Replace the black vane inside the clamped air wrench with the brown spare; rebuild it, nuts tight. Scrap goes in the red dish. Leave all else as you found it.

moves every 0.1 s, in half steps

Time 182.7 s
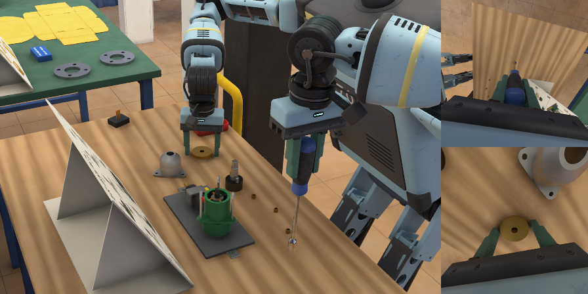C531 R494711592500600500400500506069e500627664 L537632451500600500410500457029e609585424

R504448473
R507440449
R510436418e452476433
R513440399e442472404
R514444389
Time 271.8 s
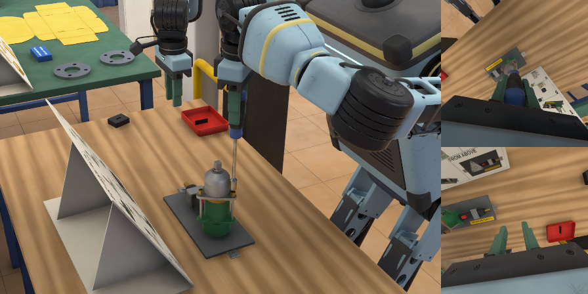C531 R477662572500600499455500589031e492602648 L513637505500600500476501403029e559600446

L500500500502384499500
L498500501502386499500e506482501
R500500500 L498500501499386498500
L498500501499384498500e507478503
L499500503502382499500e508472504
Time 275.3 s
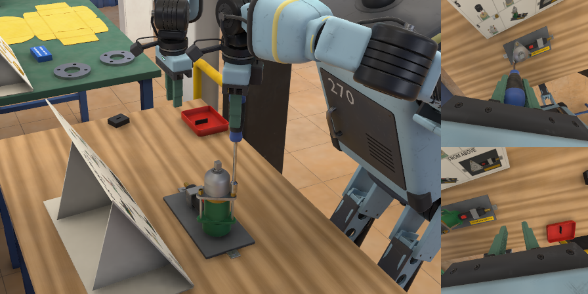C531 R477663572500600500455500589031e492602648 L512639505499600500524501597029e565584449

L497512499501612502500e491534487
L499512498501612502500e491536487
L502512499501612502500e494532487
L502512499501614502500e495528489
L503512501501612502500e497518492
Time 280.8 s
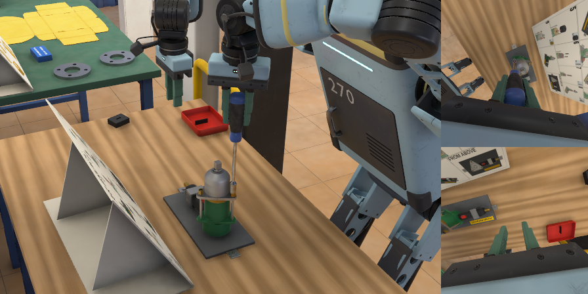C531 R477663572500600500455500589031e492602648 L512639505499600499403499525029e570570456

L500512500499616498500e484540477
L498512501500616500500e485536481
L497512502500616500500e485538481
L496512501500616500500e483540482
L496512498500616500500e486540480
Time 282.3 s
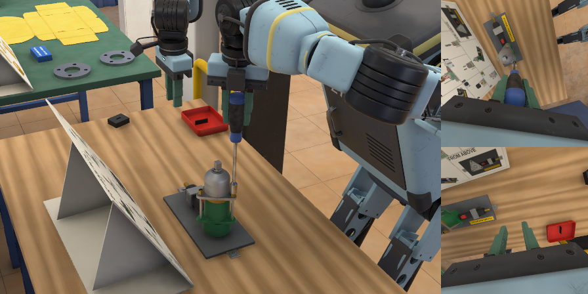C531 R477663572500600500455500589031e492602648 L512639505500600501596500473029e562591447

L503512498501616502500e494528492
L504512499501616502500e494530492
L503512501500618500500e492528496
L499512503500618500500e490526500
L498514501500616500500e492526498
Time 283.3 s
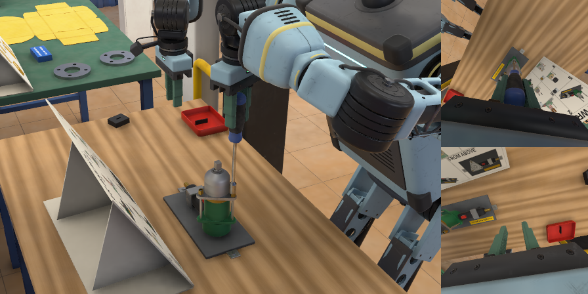C531 R477663572500600500455500589031e492602648 L512639505500600500433500426029e559602446

L502514499502508499500
L500514500
L500512500
L500504500
L503492501502498499500
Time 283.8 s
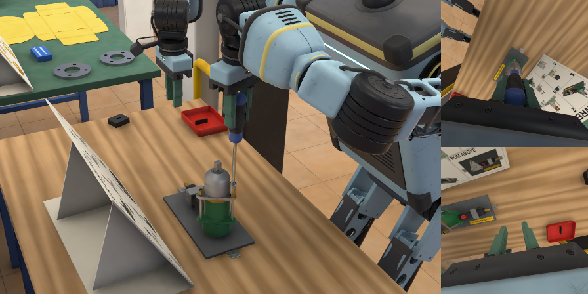C531 R477663572500600500455500589031e492602648 L512639505500600500431500428029e559602446

L503486501502464499500
L501488502500418500500e506480501
L501496502499394498500e507474503
L500498500501390497500
L498498501502390499500
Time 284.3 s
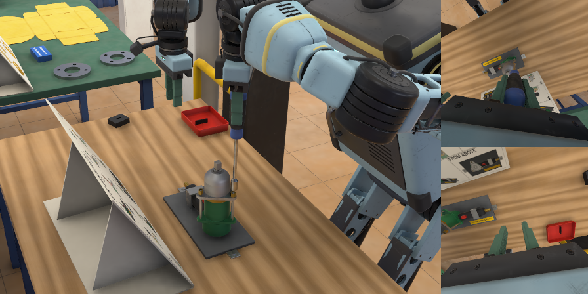C531 R477662572500600499455500589031e492602648 L513637505501600501495501400029e560597446

L498502501500390500500e507482500
L501500502500390500500
L501500502502388499500e510474500
L498500501502388499500
L498500501500388500500e509472506
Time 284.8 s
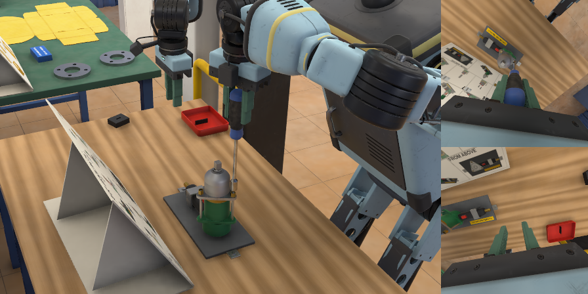C531 R477662572500600500455500589031e492602648 L513637505500600502584501445029e563592446

L498502501499390498500
L498500501502390499500e509474506
L497500499502388499500
L499500498502388499500
L499502498502388499500e508474509
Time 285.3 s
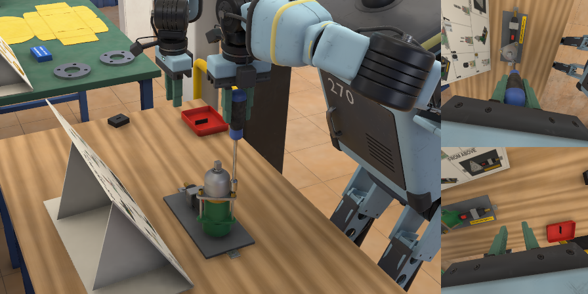C531 R477663572500600500455500589031e492602648 L512638505499600501589500545029e565586448

L499500498500388500500
L500498500500390500500e512466514
L500500500502390499500
L499500498502390499500e507474514
L499502498502392499500
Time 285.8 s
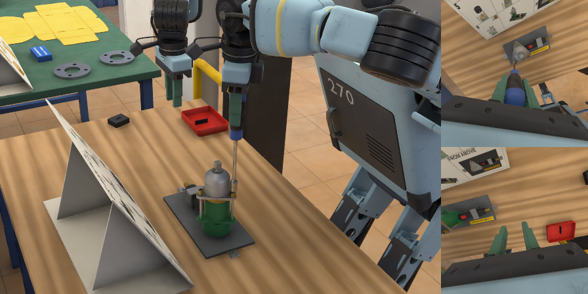C531 R477663572500600500455500589031e492602648 L512638505499600501516500599029e568578451

L500502500500426500500e508478512
L500504500500470500500
L500510500
L502516499500504500500
L500512500500540500500
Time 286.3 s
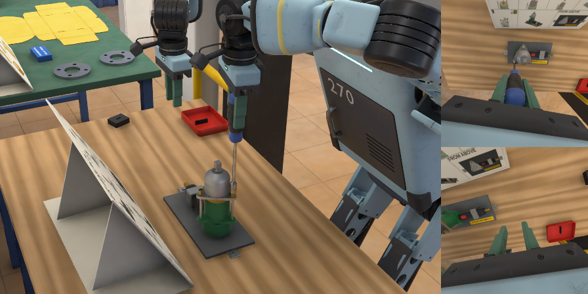C531 R477663572500600500455500589031e492602648 L512639505499600500474500596029e568575452

L499512503500584500500e488528489
L498512501500610500500e487532487
L497512499500618500500e487536485
L499512498500618500500e489536483
L501512497500616500500e490538482
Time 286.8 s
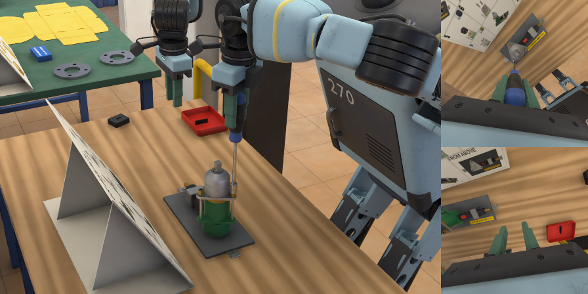C531 R477663572500600500455500589031e492602648 L512639505500600501562500578029e565582449

L503514498499616503500e491536484
L504514499498618501500e493534486
L503514501498618501500e492528491
L501514502500618500500e490530492
L500514500500618500500e488532493
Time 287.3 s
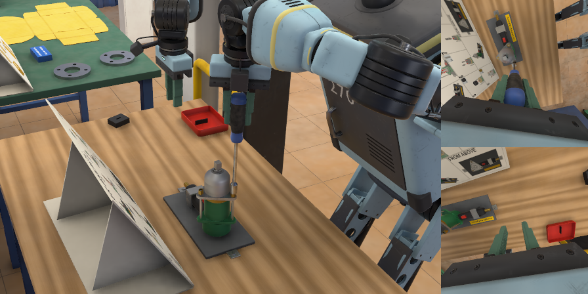C531 R477663572500600500455500589031e492602648 L513639505499600501598501481029e564589447

L497514499500616500500e488532493
L499514498500616500500e491534494
L498514497500618500500e491532494
L501514497500618500500e492528496
L502514499500612500500e491530497
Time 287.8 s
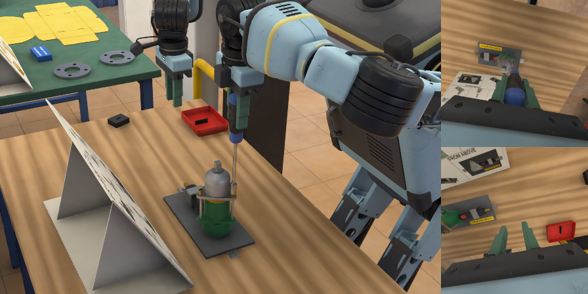C531 R477663572500600500455500589031e492602648 L513639505500600500530500404029e561596446

L500514500500578500500e497520495
L500514500502534499500e498514497
hold
hold
L500502500
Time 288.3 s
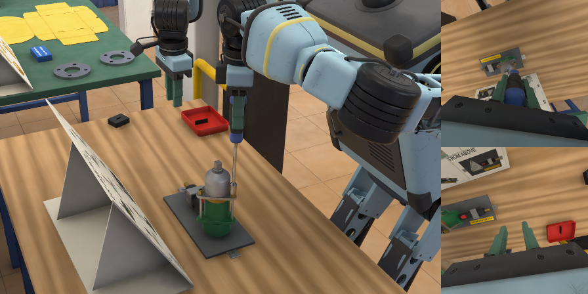C531 R477663572500600500455500589031e492602648 L513639505500600500495500400029e561598446

L500490500502494499500
L500486500502454499500
L500488500502414499500e508476502
L499494496502394499500e512474499
L496496491500390500500
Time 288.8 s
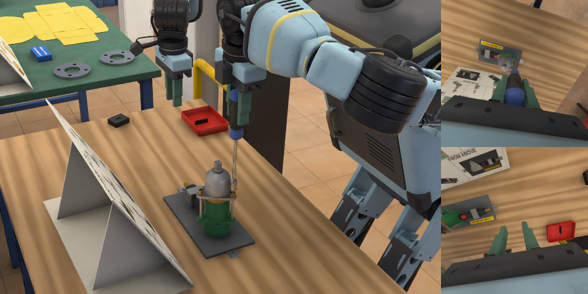C531 R477663572500600500455500589031e492602648 L513637504500600501556501417029e562594446

L493496486499392498500e511480498
Re498498501 L490494482501392497500e512476499
L485494481502390499500e511476502
L478496481500390500500e508480504
L472494483500390500500e501480512
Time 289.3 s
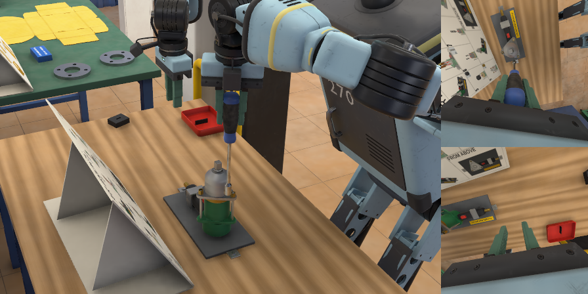C531 R477663572500600500455500589031e492603648 L508636499499600501600501506029e565588446

L468492488500390500500e495480518
L465500495502390499500e488482525
L462500502502390499500e486482529
L465500509500392500500e484482533
L469502514500392500500e486478536
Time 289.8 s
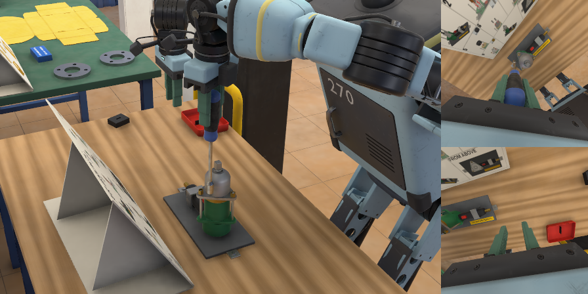C531 R477663572500600500455500589031e492602648 L499635500499600500547500589029e562583453

L475506517500390500500e488482532
L482504520500390500500e490482531
L487504521501390502500e494478531
L492506517502390499500e498478528
L497502514502390499500e503476525
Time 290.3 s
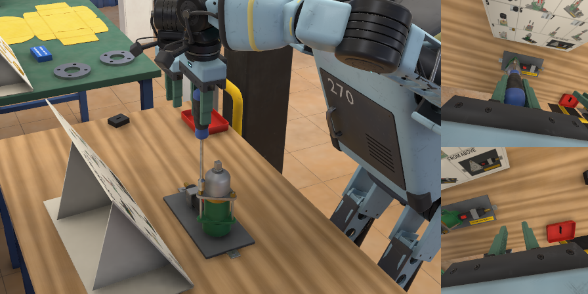C531 R477663572500600500455500589031e492602648 L495637505500600500448500585029e560578462

L500500510500390500500e506474523
L503502505500390500500e506476520
L502498503500390500500
L502500499502390499500e510474522
L502500499503398501500
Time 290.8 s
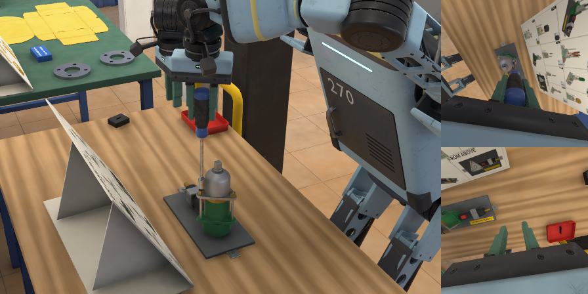C531 R477663572500600500455500589031e492602648 L495637505500600500400500499029e561571468

L502498499500436500500
L500498500500476500500
L500500500
hold
hold
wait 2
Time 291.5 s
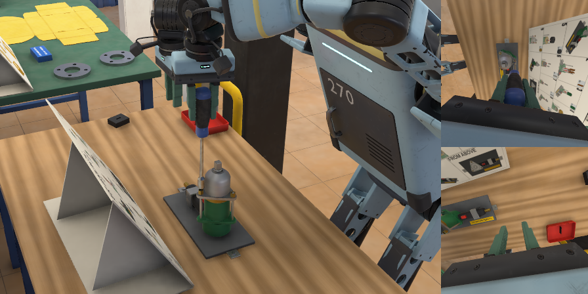C531 R477663572500600500455500589031e492602648 L496637506500600500402500480029e562569469

L499504498
L499508498497500499500e497508495
L500512500e493514490
L500516500500508500500e492516488
L497512499502548499500
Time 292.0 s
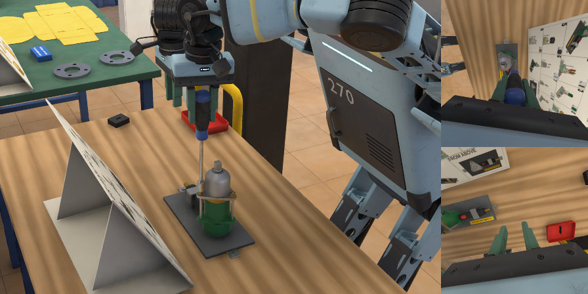C531 R477663572500600500455500589031e492602648 L495639505500600499402500482029e561571468

L497512499500592500500
L497512499500612500500e490530478
L499512498501618497500e491530480
L501512502499618498500e489530481
L501512504499618498500e490528485
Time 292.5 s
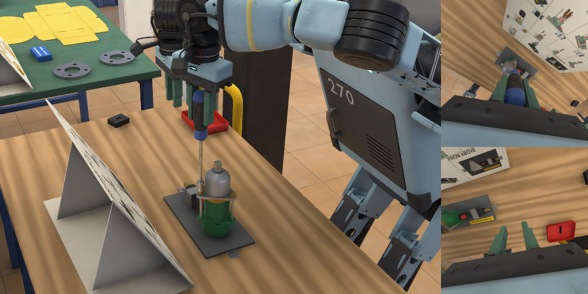C531 R477663572500600500455500589031e492602648 L495639506499600499430500572029e559578463

L501512504499618498500e488528489
L498512504501618497500e487534487
L498512501501618497500e488534486
L499512498501618497500e493530486
L502512499499618498500e490528490
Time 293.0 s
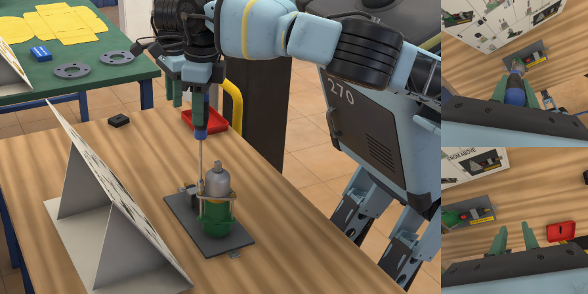C531 R477663572500600500455500589031e492602648 L494639506499600500531500595029e556585460

L504512499497618499500e494528487
L504514499497614499500e493526490
L504514499499610498500e495518493
L503514501499610498500e498510497
L501514502497616499500e492518498
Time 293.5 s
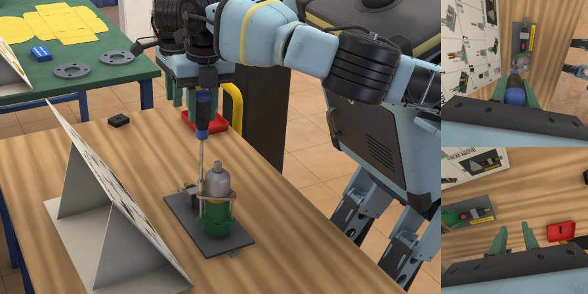C531 R477663572500600500455500589031e492602648 L495639507499600501598501520029e555589458

L500514500497618499500e491522497
L499514496499618498500e494526495
L500514493500618500500e496524491
L500514493500618500500e496526491
L501514494498618501500e495522493
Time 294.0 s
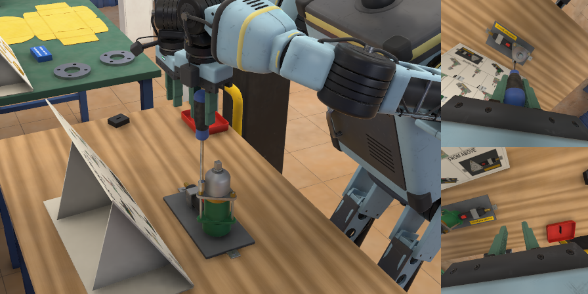C531 R477662572500600500455500589031e492602648 L496639506500600501571501429029e554594457

L502514496498618501500e495518496
L501514497498618501500e495520496
L499514498497616499500e493520500
L497514499497578499500
L497514499500532500500
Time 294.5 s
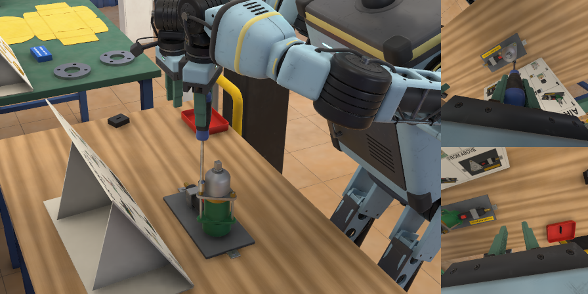C531 R477663572500600500455500589031e492603648 L496639506500600500471500404029e553598456

L497514499500508500500
hold
L498512501
L498504501
L499492503500498500500
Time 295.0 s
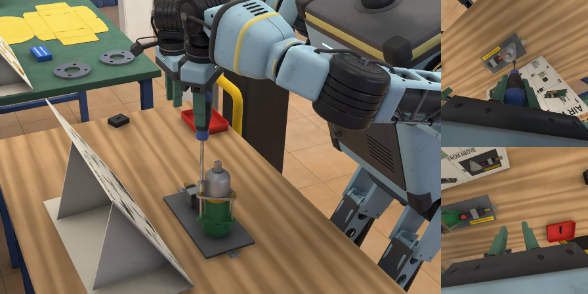C531 R477663572500600500455500589031e492603648 L496639506501600500468500405029e553598456

L499486503500462500500
L499486503500416500500e505482504
L501494502500390500500e507478503
L499498503500384500500
L499502503502384499500e504486502
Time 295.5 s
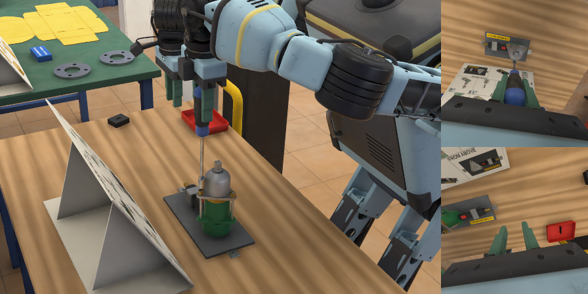C531 R477663572500600500455500589031e492602648 L496637507501600500550500413029e553594457

L498500501500384500500
L498500501500384500500e506482501
L498500501500386500500e505480504
Re498496501 L498500501500386500500e506476505
L498502501500384500500
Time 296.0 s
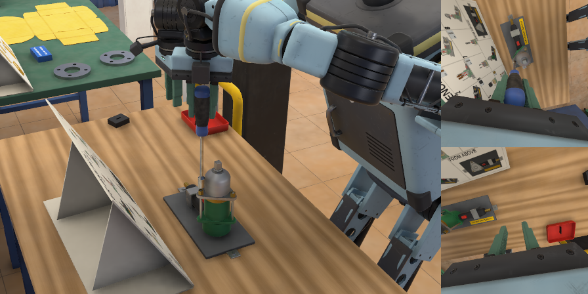C531 R477662572500600499455500589031e492602648 L495637507500600500600500492029e555589458

L497502499500382500500e506480508
L497500499502384499500
L499500498501384502500e507478507
L500496500501384502500
L502500499500386500500e508474512
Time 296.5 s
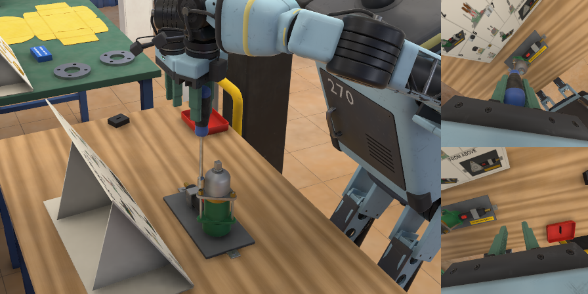C531 R477663572500600500455500589031e492602648 L495637507499600500543500590029e557583460

L499502498502386499500
L499500498500384500500e507474514
L501502497500384500500
L501498497500384500500e510472518
L502500499503384501500
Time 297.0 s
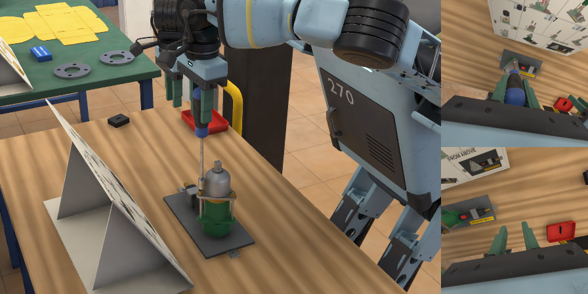C531 R477663572500600500455500589031e492602648 L495637506500600499439501580029e559577464

L500498500501384502500e509472520
L502500499500386500500
L502500499500384500500e511470524
L502500499500388500500
L502502499500424500500
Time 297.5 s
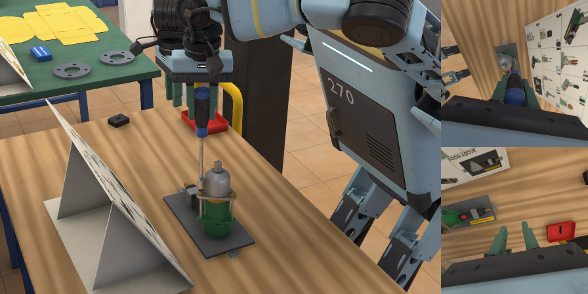C531 R477663572500600500455500589031e492602648 L495637506500600499401500488029e562569470

L500506500500468500500
L500510500e495510493
L500516500500504500500e491518487
L500514500500538500500e492522481
L500510500500582500500e490526478
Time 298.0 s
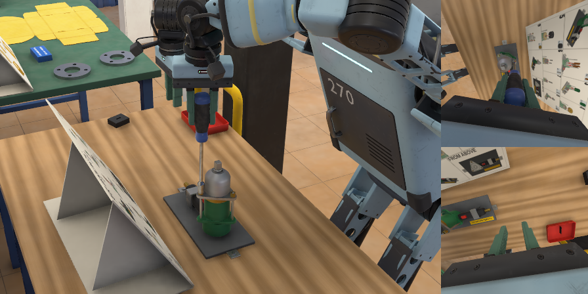C531 R477663572500600500455500589031e492602648 L495640506500600499400500501029e561572468

L498502501500608500500e491528477
L498498504500612500500
L497500502502610499500e489528483
L496500501502612499500
L497500499502612499500e493526483
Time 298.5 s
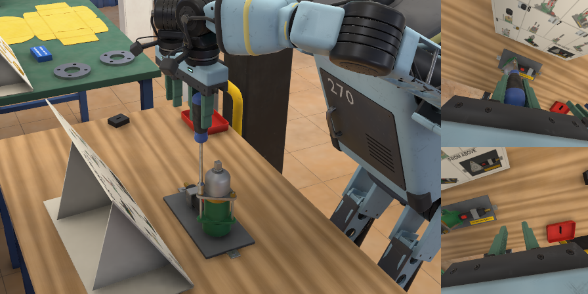C531 R477663572500600500455500589031e492602648 L495640506500600499451501587029e558579463

L499500498501612502500
L502500499501612502500e496522483
L502500503500612500500
L503500505498612501500e494518492
L501500504500612500500
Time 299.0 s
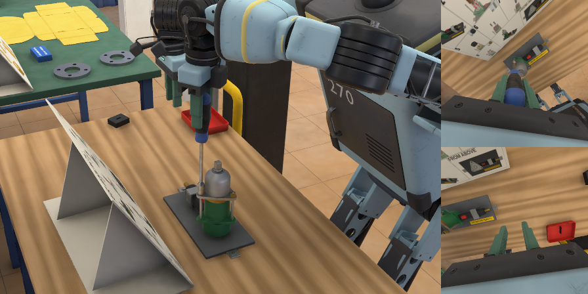C531 R477663572500600500455500589031e492602648 L495640507499600500551501586029e556585459

L499500503501612497500
L499502503502612499500e494520495
L501502502500612500500
L502500499500612500500
L503500498500610500500e499512491
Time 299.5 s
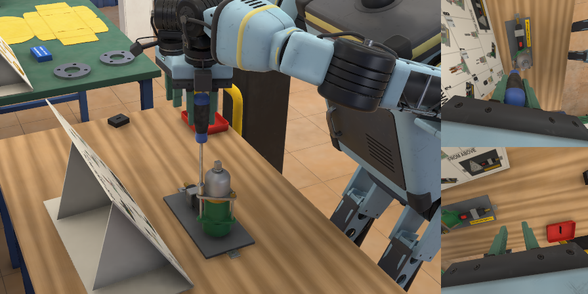C531 R477663572500600500455500589031e492602648 L495640507500600500600500498029e554592458

L503500498500608500500e501504494
L506500501500608500500
L504500502500612500500e495518496
L504500502499612498500
L499500503499612498500e496514501
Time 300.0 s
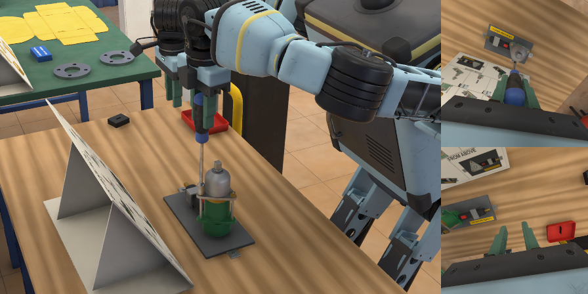C531 R477663572500600500455500589031e492603648 L496640507500600500549500413029e554595457

L499500498501612497500
L498500497502612499500e496516498
L499500496502612499500
L501500497500612500500e498514497
L502500499500580500500
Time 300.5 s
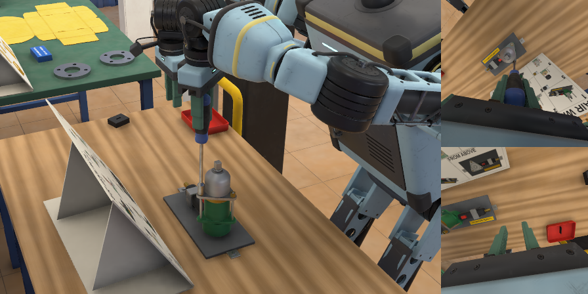C531 R477663572500600500455500589031e492602648 L496641506501600499451500413029e552599456

L502500499500534500500
hold
hold
L501488502
L501476502500492500500
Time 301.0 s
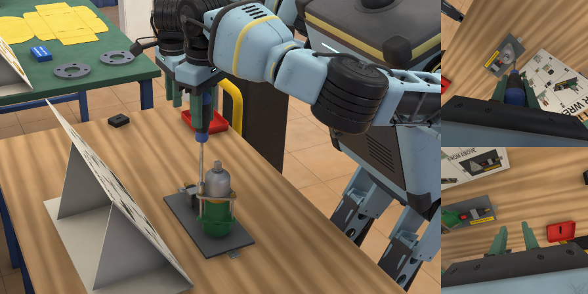C531 R477663572500600500455500589031e492602648 L496639506500600500446500416029e552599456

L501478502500452500500e503480505
L501490502502406499500e503478505
L501496502502386499500e506482501
L498498501500384500500
L498500501500382500500e503480505
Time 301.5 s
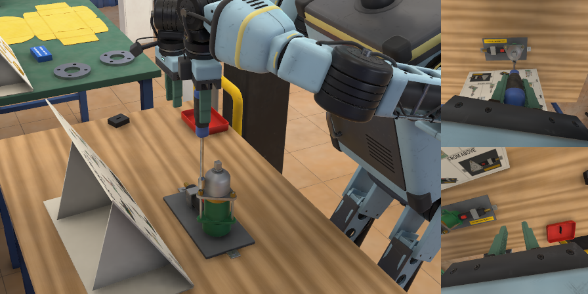C531 R477663572500600500455500589031e492603648 L496637506501600500532500405029e553595457

L499498503500382500500
L499500503500382500500
L498502501500382500500e504484502
L497500499500382500500
L498498501500382500500e507474510
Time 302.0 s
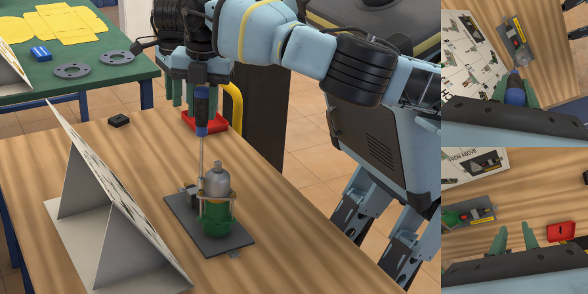C531 R477663572500600500455500589031e492602648 L495637507500600500599500487029e555590458

L498502501500382500500
L497498499500382500500e509478506
L497496499501382502500
L499500498500382500500e508476509
L499504498502382499500
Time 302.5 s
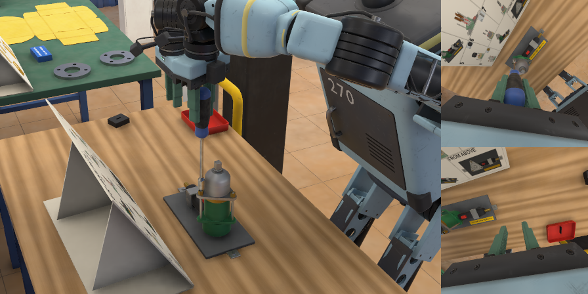C531 R477663572500600500455500589031e492602648 L495637507500600500565501576029e557584460

L499498498500382500500e509472513
L501500497500384500500
L499498498501382502500e510472515
L502500499503382501500
L502498499500382500500e510472518
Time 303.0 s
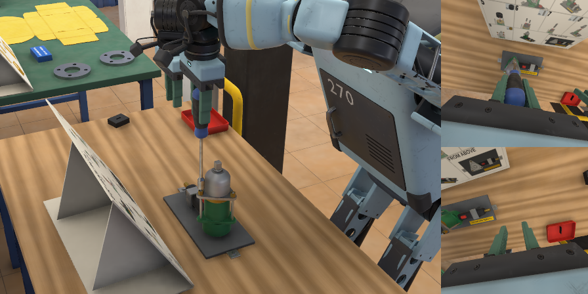C531 R477663572500600500455500589031e492603648 L495637506500600500451500587029e559577464

L502498499500384500500
L502500499500382500500e510470522
L503504498502382499500
L502498499501392502500e511472524
L502502499500432500500
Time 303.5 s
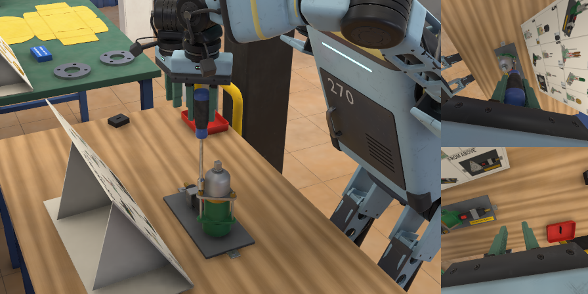C531 R477663572500600500455500589031e492602648 L495638506500600499400500502029e562570469

L500504500500474500500e499502498
L498510501
L500516500500508500500e493518486
L500512500500550500500e489526481
L497512499500594500500e487532477
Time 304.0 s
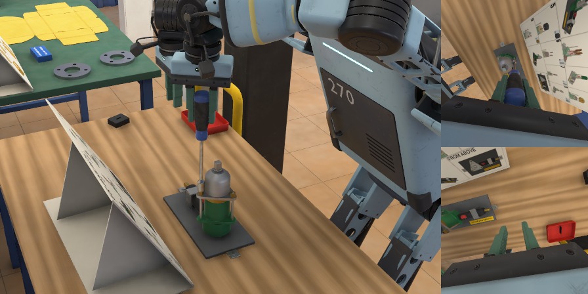C531 R477663572500600500455500589031e492602648 L495639506500600499401500512029e560572467

L496512498500616500500e489532476
L496512498500620500500e487534477
L498512497500620500500e491532477
L499512498500620500500e494528480
L501512502498620501500e493526483
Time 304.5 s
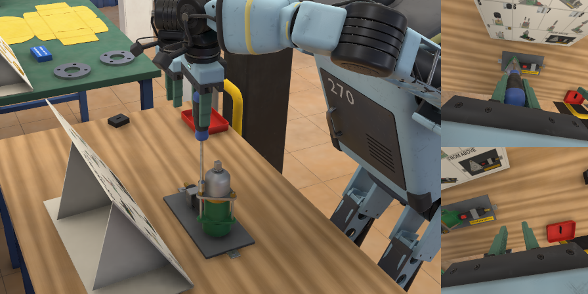C531 R477663572500600500455500589031e492603648 L495639506500600499475500597029e558580462

L501512504498620501500e490530485
L498512504500620500500e487534487
L497512502502622499500e488532489
L498512501502622499500e493530486
L500512500502620499500e491532487
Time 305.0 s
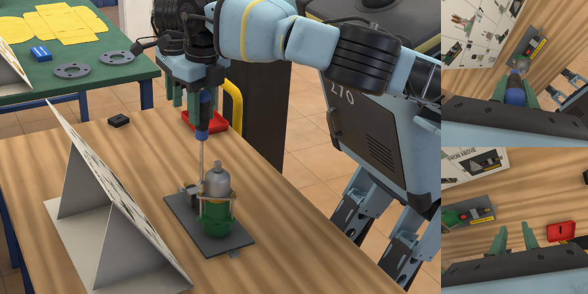C531 R477663572500600500455500589031e492602648 L495639507500600499568501573029e556586459

L500512500502620499500e492530488
L502512499502620499500e497528485
L506512501500616500500e498518489
L507512503500612500500e499514491
L504512502501614497500e495516496
